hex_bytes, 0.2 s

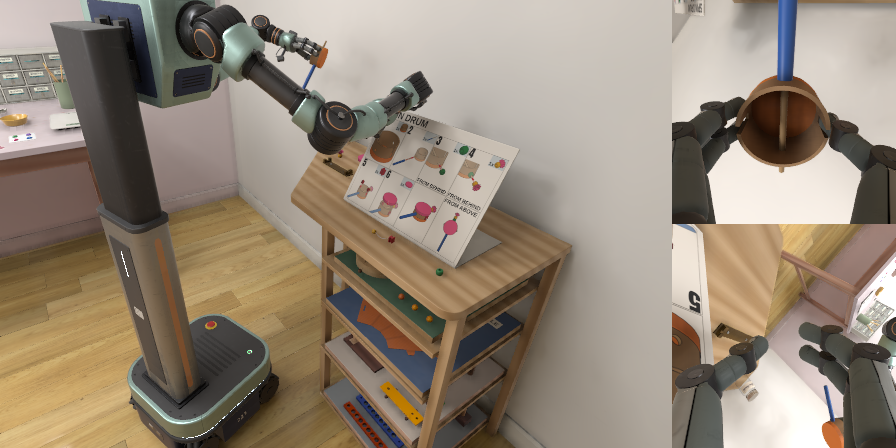R 75 405 1238, -65 65 40, -75 -65 -15, 27, tips 0 -23 145, 12 21 147, -12 21 147. L -65 252 1635, 90 34 -25, 4 53 85, 65, tips 0 41 145, 12 -41 147, -12 -41 147. Base. Camera 1544, 2 52 86, 100 -3 0

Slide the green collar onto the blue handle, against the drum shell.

A696C87158D28BB97FC848008008008008008008008008008008008008008008009BF800800800800800800800800800800800800
